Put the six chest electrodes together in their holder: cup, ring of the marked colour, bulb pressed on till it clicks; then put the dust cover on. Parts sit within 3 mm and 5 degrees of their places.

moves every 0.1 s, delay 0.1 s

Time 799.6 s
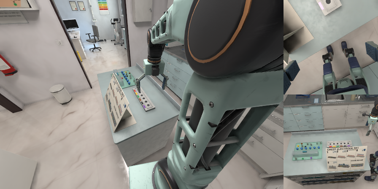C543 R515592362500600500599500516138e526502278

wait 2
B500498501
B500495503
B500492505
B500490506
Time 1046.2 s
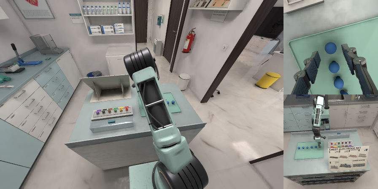C543 R504656399500600500485500599052e499536328

R502514495500492500500
R502521496500492500500
R501523498500494500500
R500520499
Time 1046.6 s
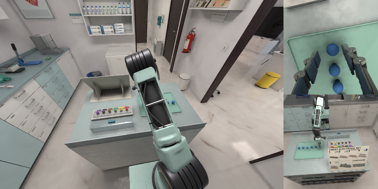C543 R504661398500600500476500597052e500538329

R500513500
R500506501
R500502500
hold
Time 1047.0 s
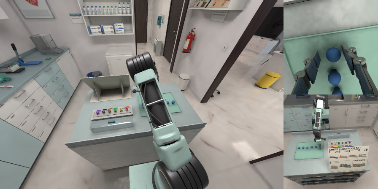C543 R504668398500600500474500597052e500541332

R500500500500499500470
hold
hold
hold
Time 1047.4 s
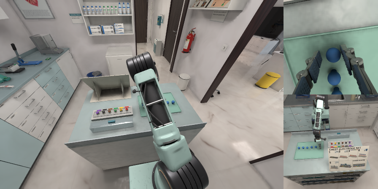C543 R504668398500600500473500596039e500541332

hold
hold
hold
R500500500500500500490
hold
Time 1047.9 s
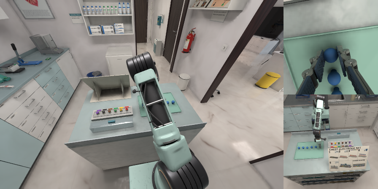C543 R504668398500600500473500596029e500541332

hold
hold
hold
R500488500
R497476499
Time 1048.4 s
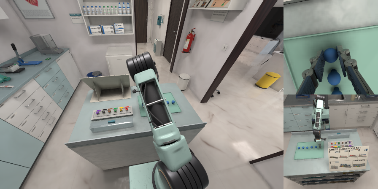C543 R504668398500600500473500596029e500541332

R486471496
R472474493500501500500e485488482
R459481491
R451487489500502499500
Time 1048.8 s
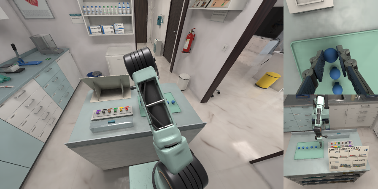C543 R498657396500600500474500596029e498535326

R449492488
R449494488500502500500
R449494489
R449493489500502501500e478504487
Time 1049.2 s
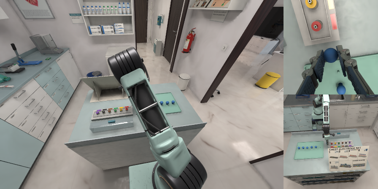C543 R477652391501600500476500597029e488534319

R448493488e477506487
R448494488500501500500
R449494488500502500500
R449494488
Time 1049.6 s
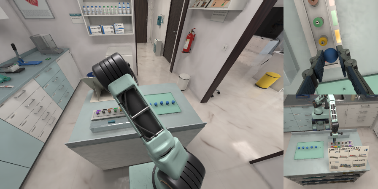C543 R454649386501600500478500598029e479537314

R448493488500502501500
R448494488
R448494488500502500500e479518492
R449495488500502500500e479521493
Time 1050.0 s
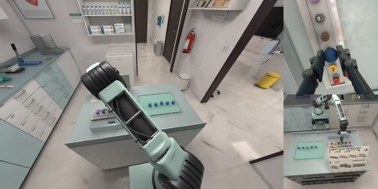C543 R432646380500600500481500598029e471542310

R449496488e482523496
R452498488500501501500e484525500
R463502491
R477505495
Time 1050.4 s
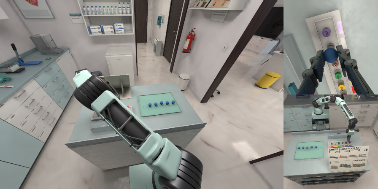C543 R410645375501600500483500599029e462553309

R490504498
hold
hold
hold
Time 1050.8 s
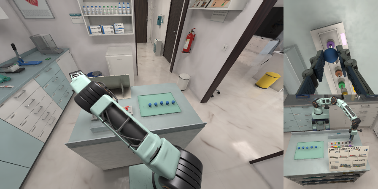C543 R404646373500600500484500599029e460557309

R500507500
R501515499
R501517499
R500514500
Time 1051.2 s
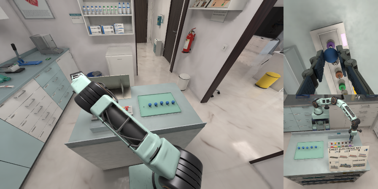C543 R404649373500600500484500599029e460558310

R500510500
R500508500
R500507500
R500509500
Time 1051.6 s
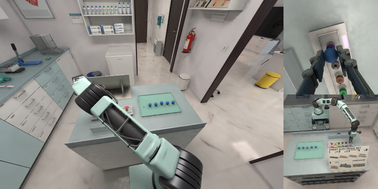C543 R404654373500600500484500599029e459560310

R500509500
R500507500
hold
hold
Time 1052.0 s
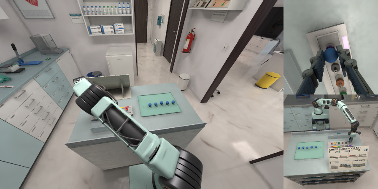C543 R404657373500600500484500599029e459561310

R499501500500500500500
hold
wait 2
R500500500
hold
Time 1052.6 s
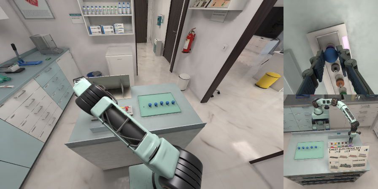C543 R404656373500600501484499599029e459561310

hold
hold
R500500500500500500515
R500500500500500500513
hold
